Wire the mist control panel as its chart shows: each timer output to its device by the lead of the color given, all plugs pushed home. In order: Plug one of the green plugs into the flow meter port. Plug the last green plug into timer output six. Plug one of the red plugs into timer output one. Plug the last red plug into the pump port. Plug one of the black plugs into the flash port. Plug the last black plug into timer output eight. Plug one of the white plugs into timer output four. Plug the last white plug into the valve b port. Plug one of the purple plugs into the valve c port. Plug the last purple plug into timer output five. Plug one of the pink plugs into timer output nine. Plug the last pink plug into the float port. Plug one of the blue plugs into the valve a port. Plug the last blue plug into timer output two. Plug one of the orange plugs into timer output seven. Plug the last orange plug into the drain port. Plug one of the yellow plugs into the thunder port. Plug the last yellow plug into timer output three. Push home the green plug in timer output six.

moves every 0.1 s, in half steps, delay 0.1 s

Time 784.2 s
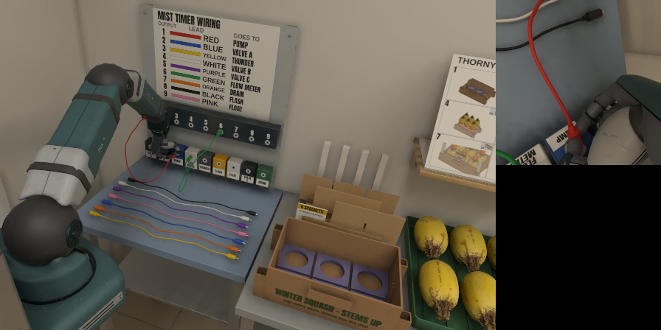C530 R449669544563568537423559523003t519534607i519557608m507545562e431569447

Rt501519489i503483489
Rt501519488i503482488
hold
hold
hold
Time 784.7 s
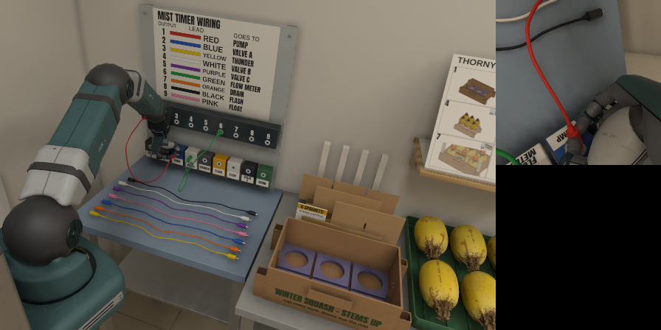C530 R449669544563568537423559523002t519534607i519557608m507545562e431569447

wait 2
R504500505
R507500508
R510500509500502500500
R511498513
R511498517
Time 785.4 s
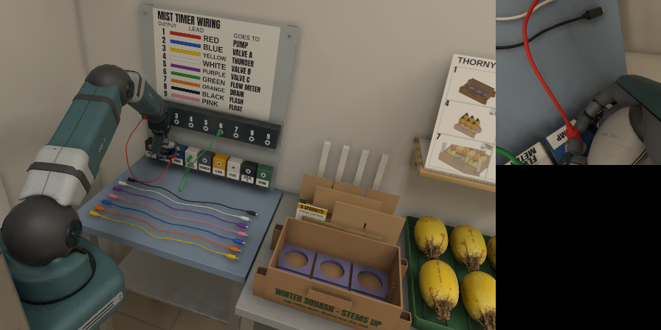C530 R450669545563568536423559523002t519534607i519558608m507545562e432570447

R511498519
hold
R509498512
hold
hold
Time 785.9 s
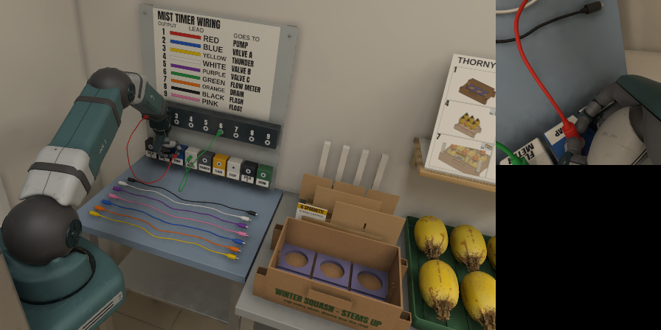C530 R450669547563568536423559523002t519534607i519558608m507545562e432571448

hold
R504498501
R502498495t500514492i502486491
Rt500505498i501495498
R504498494t500499500i500501500
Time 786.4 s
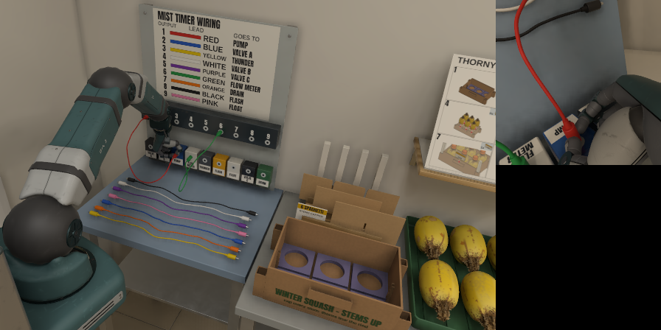C530 R450669547563568536423559524002t519535607i519558608m507545562e432571447

Rt501496501i500503499
R503500497t501493501i500504499
Rt499495501i499505499m500499505
Rt499498499m500498507
Rt499500499m500499508
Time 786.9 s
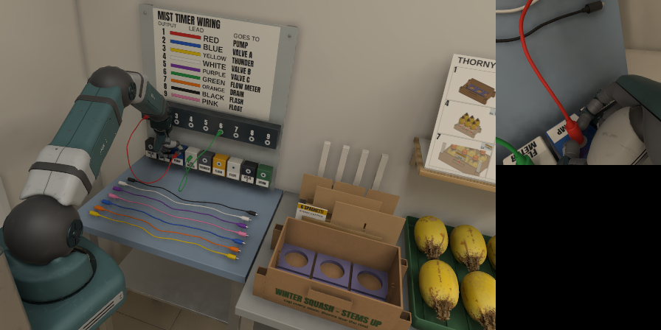C530 R451669546564568536423559524009t519530607i519563608m507545563e432570447

Rt499500499i499500500m500500506
Rm500500505
hold
hold
R501502497501496497500
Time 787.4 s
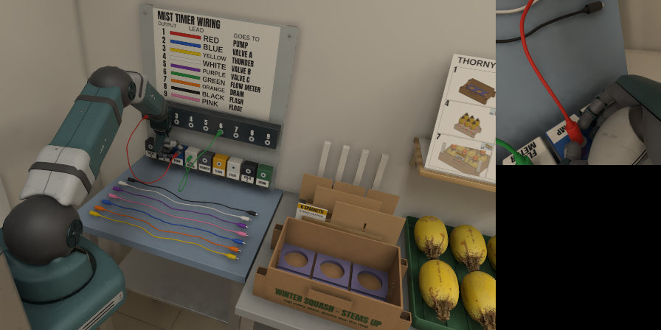C530 R451669546563568536423559524010t518530606i517565608m507543574e432570447

R500504494503492497500
R499504492505492496500
R500504494505492496500
R499504496
R499502498
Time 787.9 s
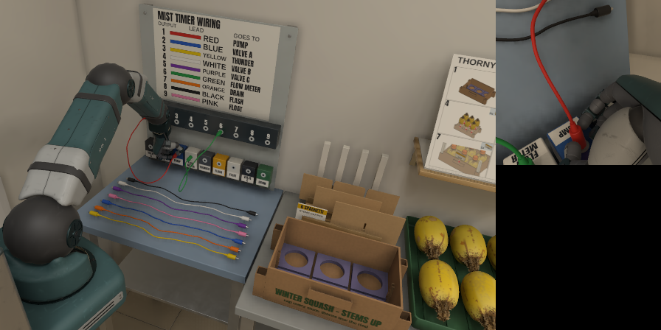C530 R451669545563565542424561521010t518530606i517565608m507543574e432568446

hold
Rt500505500i501495500
hold
Ri501495500
Ri500495500
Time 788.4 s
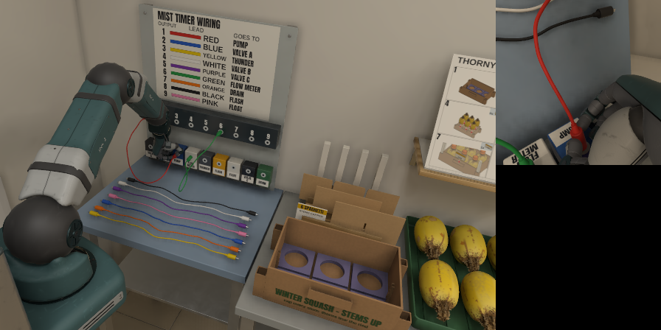C530 R451670545563565542424561521003t518534606i518560608m507543574e432568446

Rt500496500i500499500
Rt501503497i501494496m500500499
Rt501511494i502488493m500500497
Rt502516491i503485490
Rm500500497
Rt501515492i503484491m500500497
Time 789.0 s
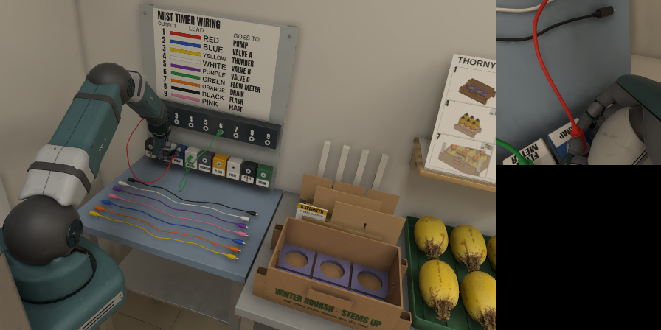C530 R451670545563565542424561521002t518534605i519558607m507543571e432568446

Rt501510495i502487494m500500497
Rt500506497i501491496m500500497
Rm500500497
Rt500509496i500490494m500500497
Rm500500497
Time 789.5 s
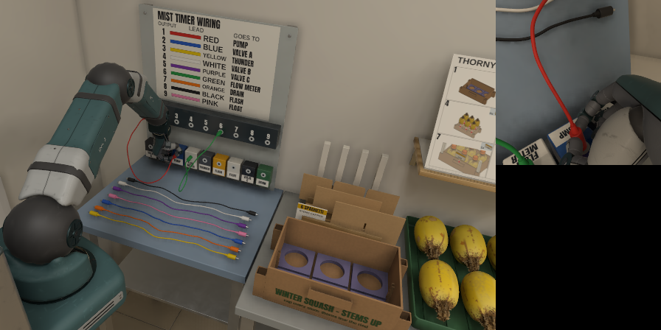C530 R451670545563565542424561521001t518534606i519558608m507543566e432568446

hold
R501498504m500501498
R502496506
R505494509t502510495i502489493m500501499
R507496512t502512494i502487492
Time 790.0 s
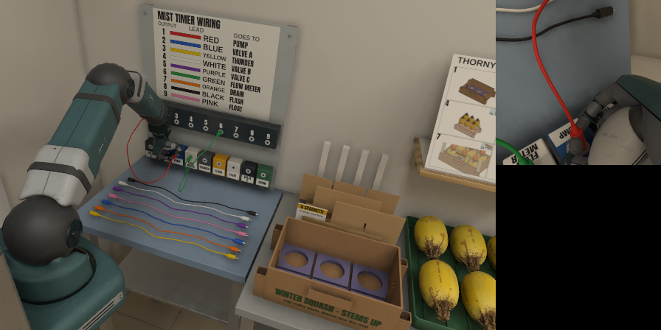C530 R451669545563565542424561521002t518535606i520558608m507544563e432569446

R505496515t501514493i502485490m500501500
R506496517t501515492i501484489
R508496516t501516491i502483488
R507494512t500516492
Rt500515492i503483489
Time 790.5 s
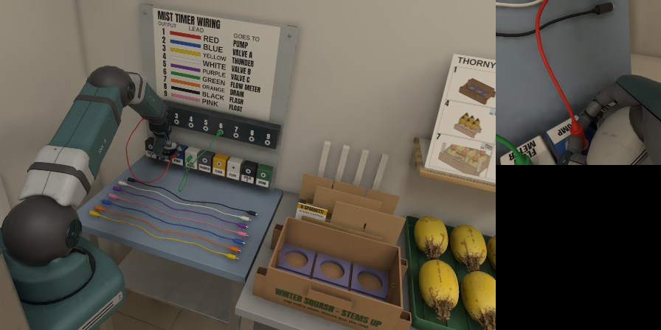C530 R451670546563565542424561520002t520535605i519558608m507545563e432570447

hold
hold
R504494505
R501494497t499513494i503485491
R501494496t500505498i501493497
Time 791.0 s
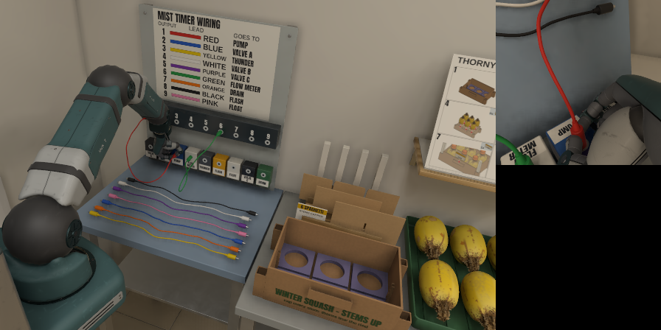C530 R451670546563565542424561521002t519535605i518559608m507545563e432569447

Rt500499500i500500499
R502496499t501496500i500502499
Rt501496501i500502499
Rt501498500
R499498498
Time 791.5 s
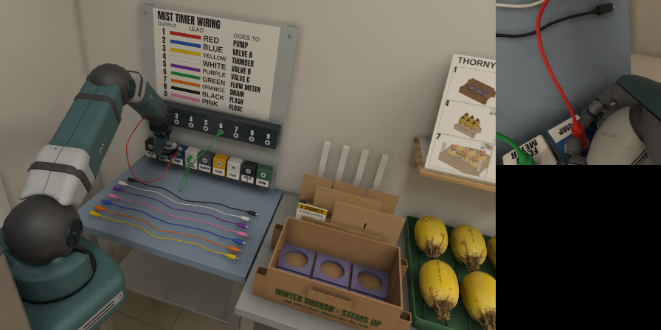C530 R451669546563565542424561521007t520532606i518562608m507545563e432569446

R494494489
R485490476500498500500
R478476463
R475464454501500502500m500500501
R474452441503504503500t499499501i500501500m500499505
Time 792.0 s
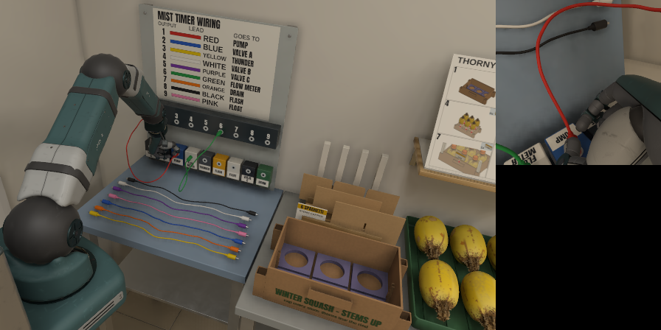C530 R447664538563565543423560521006t520532605i518562608m507545563e430559441

R474442429504506505500t498499501m500500506
R473436420504506505500m500500506
R474436418502506506500t499498501i500502500m500500505
R483440417503510508500t499498500m500499505
R493446415503514508500
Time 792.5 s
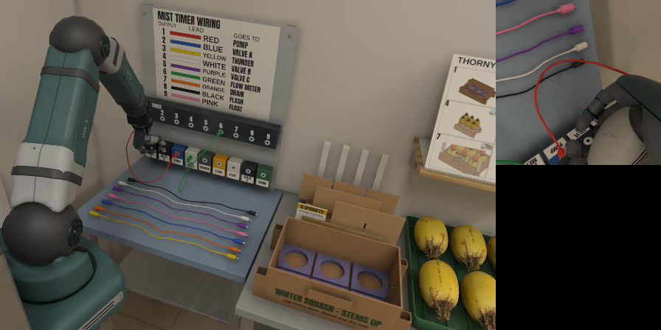C530 R440648517562566542422555528009t518530606i518564608m507544572e427538422

R524466421505520509500
R558490430505528509500
R579512443505534509500
R591524452505536509500
R592526456505536509500
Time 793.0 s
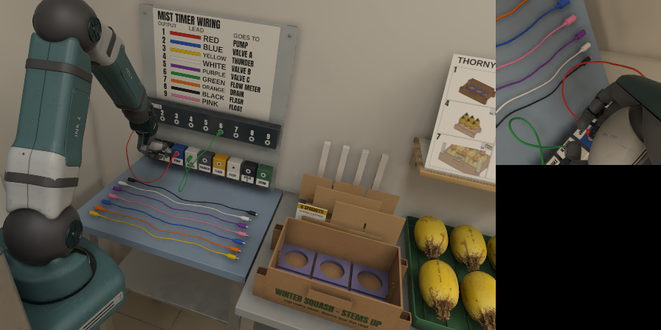C530 R455646499566569530428546552010t518530606i518565608m507544574e431531411

R593528458507536508500
R595528457508534505500
R592526456506534506500
R592526456506536506500
R592526456508536505500
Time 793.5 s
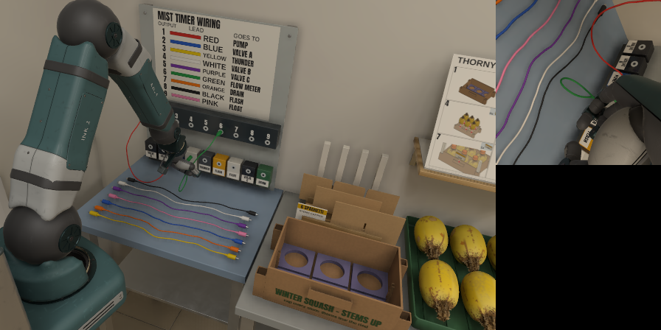C530 R479654486568573512447537576010t518530606i518565608m507544574e441532411

R593526458510534505500
R592526456510534505500
R592526456508536505500
R593528458510534505500
R592534471512532504500
